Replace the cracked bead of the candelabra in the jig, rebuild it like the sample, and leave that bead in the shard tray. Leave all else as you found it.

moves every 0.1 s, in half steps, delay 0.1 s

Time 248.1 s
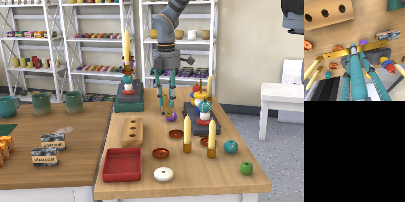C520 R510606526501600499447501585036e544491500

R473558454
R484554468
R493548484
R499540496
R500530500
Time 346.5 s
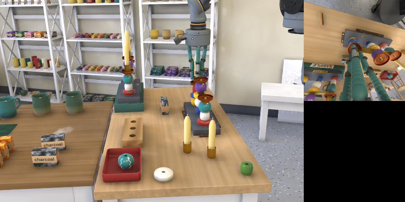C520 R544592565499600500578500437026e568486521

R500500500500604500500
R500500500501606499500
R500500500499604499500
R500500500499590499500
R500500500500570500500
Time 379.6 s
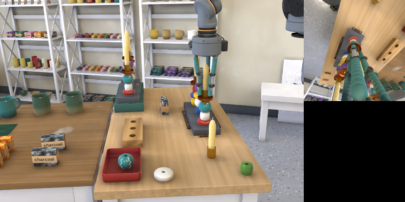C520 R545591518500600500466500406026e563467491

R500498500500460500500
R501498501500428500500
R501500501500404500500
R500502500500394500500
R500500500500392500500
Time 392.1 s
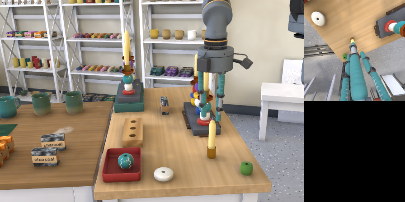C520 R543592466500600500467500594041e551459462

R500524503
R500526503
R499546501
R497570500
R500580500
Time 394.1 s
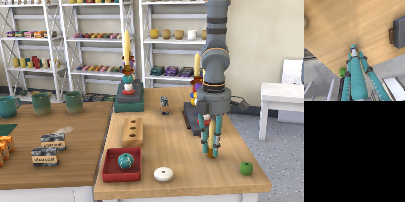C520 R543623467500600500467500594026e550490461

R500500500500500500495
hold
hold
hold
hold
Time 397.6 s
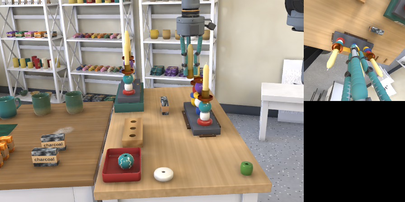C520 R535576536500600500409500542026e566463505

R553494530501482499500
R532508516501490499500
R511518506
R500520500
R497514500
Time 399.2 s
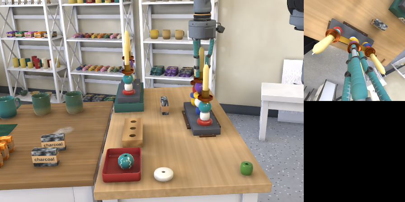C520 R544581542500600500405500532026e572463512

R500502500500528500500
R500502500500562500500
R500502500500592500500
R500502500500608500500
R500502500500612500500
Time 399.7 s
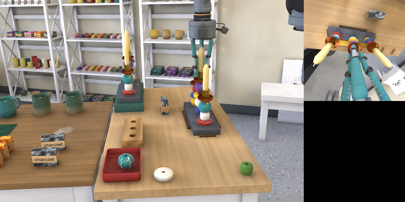C520 R544581542500600500426500567026e571463511

R500502500500612500500
R500502500500612500500
R500502500500612500500
R500502500500610500500
R500502500500610500500
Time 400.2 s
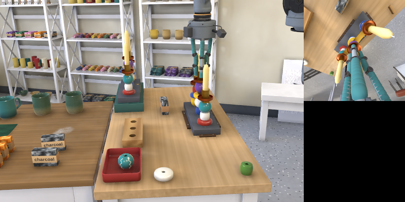C520 R545581542500600500519500598026e570464509

R500502500500610500500
R500502500500610500500
R500502500500610500500
R500502500500610500500
R500502500500610500500
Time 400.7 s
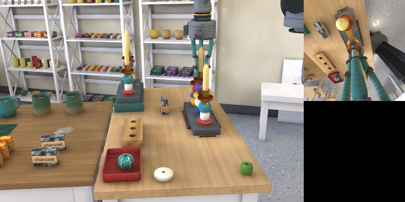C520 R545581542500600500594500535026e569464507

R500500500500610500500
R500500500500610500500e493512487
R500500500500610500500
R500498500500610500500
R500498500500610500500
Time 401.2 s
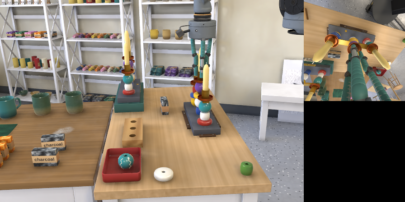C520 R545581542500600500579500438026e568466504

R500496500500610500500
R500496500499610499500
R499494499499610499500
R499494499500610500500
R499494499500602500500
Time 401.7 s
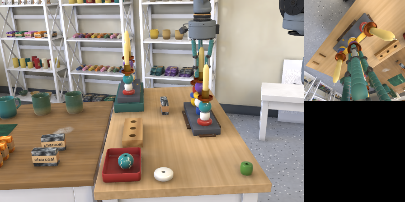C520 R545581542500600500489500401026e567468502

R500494500500564500500
R500494500500524500500
hold
hold
R500494500500482500510
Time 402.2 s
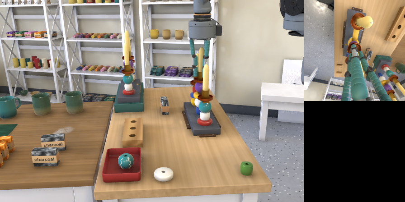C520 R545581542500600500443500418026e567469502

R500494500500458500500
R500496500500428500500
R501502499500404500500
R500502500500392500500
R500502500500390500500
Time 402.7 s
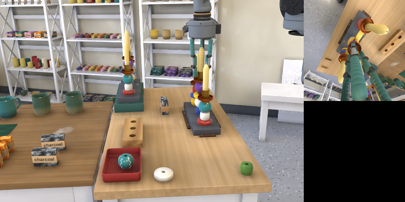C520 R544580542500600500489500401036e567468502

R501502499500388500500
R501500499499388501500
R500500500499390501500
R501500501500390500500
R500500500500388500500
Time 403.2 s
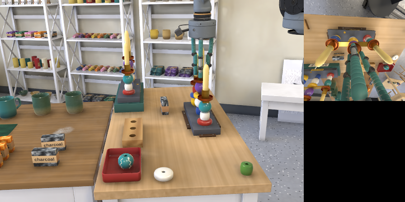C520 R544580542500600500579500439036e568466505

R500500500500390500500
R500502500500390500500
R500502500499388499500
R500500500497390500500
R500500500499390501500
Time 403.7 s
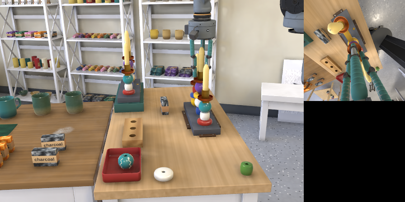C520 R545581542500600501596500527036e569465507

R501500501499390501500
R500500500500390500500
R500500500500390500500
R500500500500388500500
R500500500500388500500
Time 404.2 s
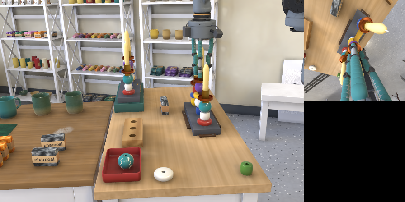C520 R544581542500600501517499598036e570464509

R500500500499390501500
R500500500497390500500
R500500500500390500500
R500502500500390500500
R500502500500394500486
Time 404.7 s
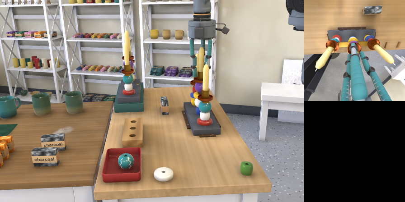C520 R544581542500600500424500565036e572463511

R500500500500416500500
R500500500500452500500
R500500500500516500500
R500500500500576500500
R500500500500606500500
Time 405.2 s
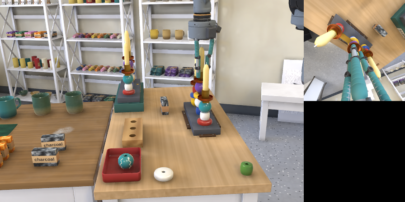C520 R544581542500600501402500519026e573464512

R500500500500610500495
R500500500500608500500
R500500500500608500500e490502490
R500500500500610500500
R500500500500610500500
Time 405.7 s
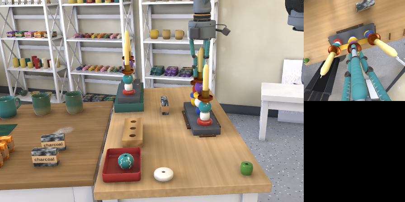C520 R544581542500600500461500592026e571464510

R500500500500610500500
R500500500500610500500
R500500500500610500500
R500500500500610500500
R500500500501610499500
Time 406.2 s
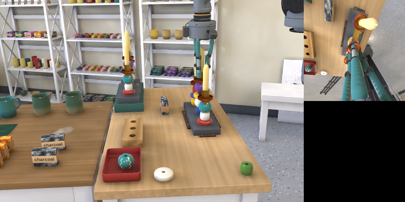C520 R545581542500600500558500581026e570464509

R500500500501608499500
R500500500500608500500
R500500500500610500500
R500500500500610500500
R500500500500608500500
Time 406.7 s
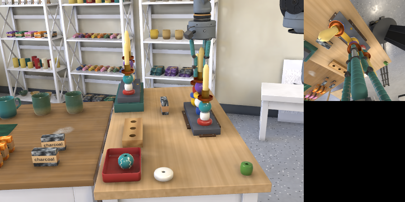C520 R545581542500600500600500493026e568465507

R500500500501608499500
R500500500501608499500
R500500500500610500500
R500500500500610500500
R500498500501608499500
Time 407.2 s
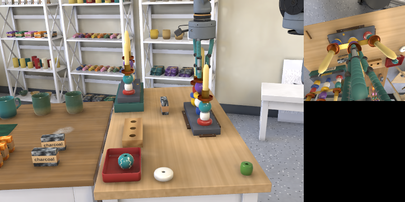C520 R545581542500600500556500417026e568467505

R500498500500610500500
R500498500500610500500
R500498500500602500500e497512489
R500498500500564500500
hold
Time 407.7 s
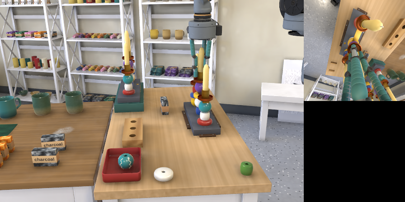C520 R545581542500600500452500412026e567469502

R500498500500504500500
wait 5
R500496500
hold
hold
R500496500500480500510
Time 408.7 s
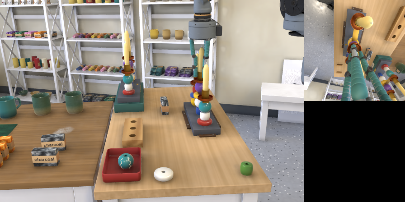C520 R545581542500600500443500418026e567469501

R500496500500458500500
R500498500500428500500
R500502500500404500500
R500502500500392500500
R501500499500388500500
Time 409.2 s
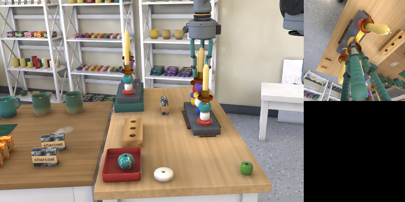C520 R544581542500600500489500401036e567468502

R500500500500390500500
R500500500500390500500
R500500500500390500500
R500500500500388500500
R500500500497388500500
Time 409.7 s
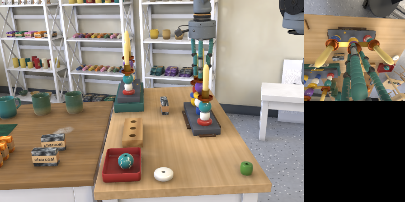C520 R544581542500600501579500439036e568466505

R500500500497390500500
R500500500500390500500
R500500500500390500500
R500500500500388500500
R500500500499390501500
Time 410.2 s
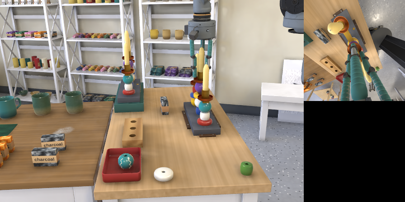C520 R544581542500600501596499527036e569465507

R500500500499390501500
R501500501500390500500
R500500500500388500500
R501500499499388499500
R500500500499390499500
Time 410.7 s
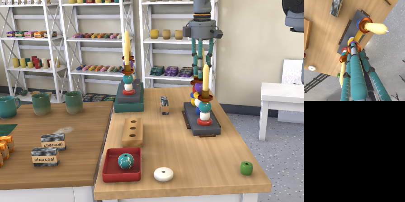C520 R544581542500600501517499599036e570464509

R500500500499390501500
R500500500499390501500
R500500500500388500500
R500500500500390500500
R500500500500394500486
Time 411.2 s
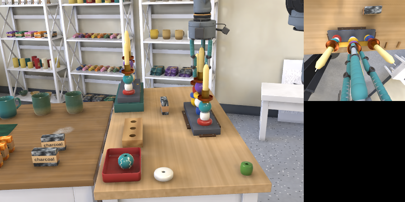C520 R545581542500600501424500565036e572463511

R500500500499416501500
R500500500499452501500
R500500500500518500500
R500500500501576499500
R500500500500604500500
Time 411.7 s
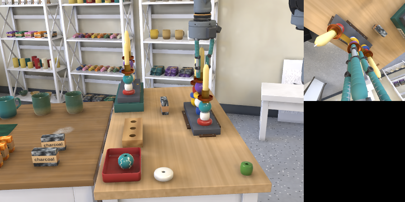C520 R544581542500600500401500512027e573463512

R500500500500610500494
R500500500500610500500
R500500500500610500500
R500500500500610500500e489504488
R500500500500610500500
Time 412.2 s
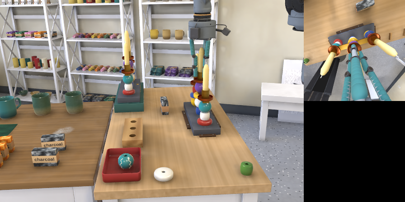C520 R544581542500600500462500592026e571463511

R500500500500608500500
R500500500500608500500
R500500500500610500500
R500500500500610500500
R500500500500610500500
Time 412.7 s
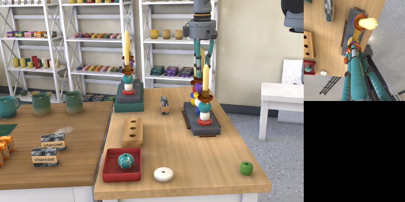C520 R545581542500600500558500581026e569464508

R500500500500610500500
R500500500500610500500
R500500500500608500500
R500500500500608500500
R500500500500610500500
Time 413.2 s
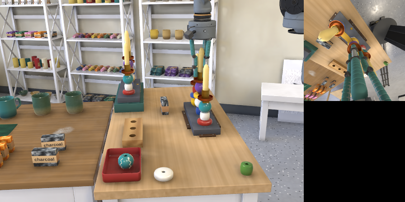C520 R545581542500600500600500494026e568465506

R500500500500610500500
R500500500500610500500
R500500500499608499500
R500500500499608499500
R500500500500608500500
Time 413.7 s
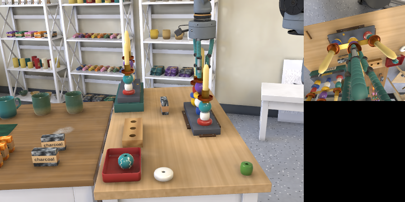C520 R545581542500600500547500412026e568467504

R500500500501610499500
R500500500501610499500
R500500500500602500500
R500500500500564500500
hold
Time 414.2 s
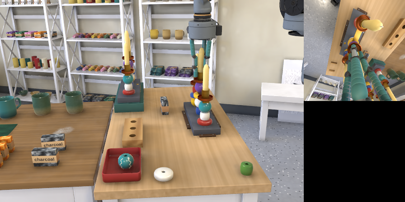C520 R545581542500600500452500412026e567469502

hold
hold
hold
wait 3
R500500500500482500510
R500500500500460500500
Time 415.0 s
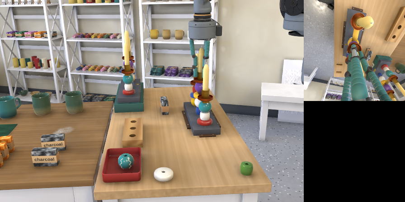C520 R545581542500600500444500417026e567469502

R500500500500428500500
R500500500500404500500
R500500500500392500500
R500500500500390500500
R500500500500388500500
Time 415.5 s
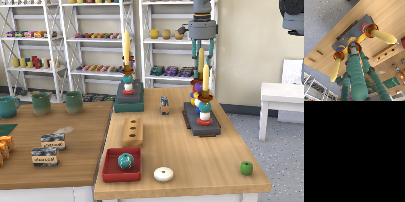C520 R545581542500600501519500402036e567468503

R500500500500388500500
R500500500499388501500
R500500500499390501500
R500500500500390500500
R500500500500390500500
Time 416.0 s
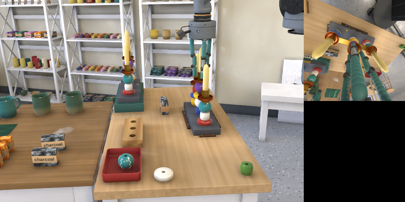C520 R545581542500600500590500457036e568466506

R500500500499390499500
R501500501500388500500
R500500500499390501500
R500500500499390501500
R500500500500388500500
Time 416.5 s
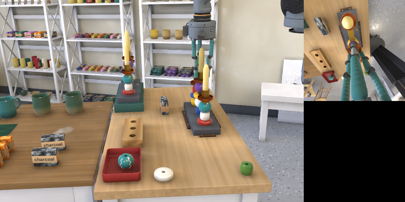C520 R545581542500600501584500555036e569464508

R500500500500388500500
R500500500499390499500
R500500500499390499500
R500500500499390501500
R500500500499390501500
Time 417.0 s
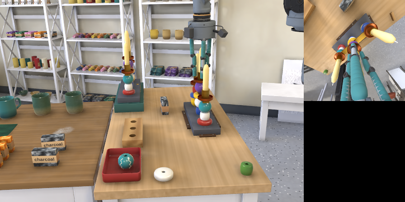C520 R544581542501600501496499600036e570464510

R500500500500388500500
R500500500500388500500
R500500500500390500500e501500501
R500500500499394501486
R499500499500416500500
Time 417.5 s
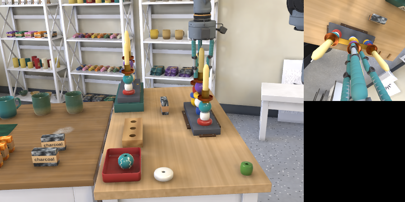C520 R545581542500600500408500539036e572464512

R500500500500450500500
R501500501500518500500
R500500500500578500500
R500500500500606500500
R500500500500610500494
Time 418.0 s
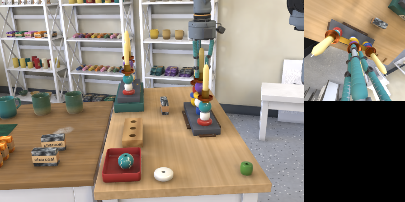C520 R544581542500600500407500536026e572464512

R500500500500608500500
R500500500500608500500
R500500500500610500500
R500500500500610500500
R500500500500610500500
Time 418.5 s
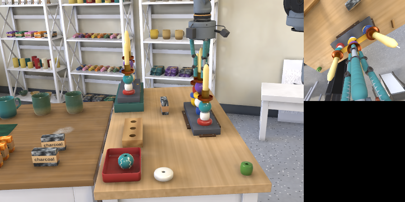C520 R545581542500600500491500600026e571464510

R500500500500610500500
R500500500500610500500
R500500500500610500500
R500500500500610500500
R500500500500608500500
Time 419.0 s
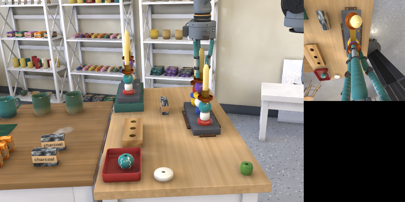C520 R545581542500600500580500560026e569464508

R500500500500608500500
R500500500500610500500e495508489
R500500500500610500500
R500500500500610500500
R500498500500608500500
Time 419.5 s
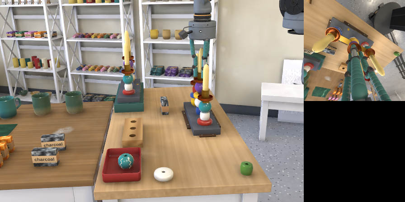C520 R545581542500600500596500473026e568466506

R500498500500608500500
R500498500500608500500
R500498500499610499500
R500498500499610499500
R500498500500610500500
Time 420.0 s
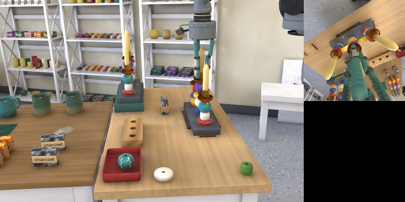C520 R545581542500600500519500402026e568467504

R500498500501608499500
R500498500501602499500
R500498500500564500500
R500498500500524500500
hold
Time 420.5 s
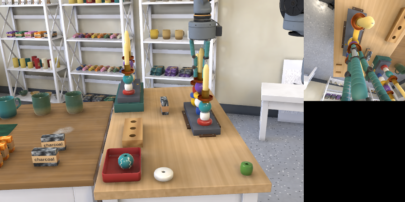C520 R545581542500600500443500418026e567469502

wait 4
R500496500
hold
hold
R500496500500482500510
R500496500500458500500
R500498500500428500500
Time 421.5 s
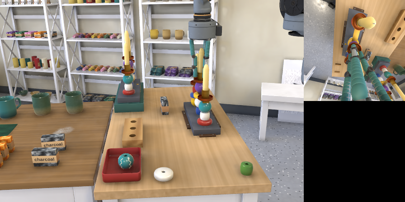C520 R544581542500600500447500415028e567469502

R500502500500404500500
R500502500500392500500
R500500500500388500500
R501500499499388499500
R501500499499388499500
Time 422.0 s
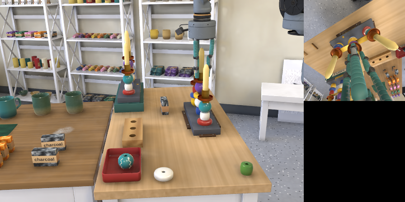C520 R544581542500600501539501408036e568467504

R500502500499390501500
R500500500499390501500
R500500500499390501500
R500500500500388500500
R500500500500388500500
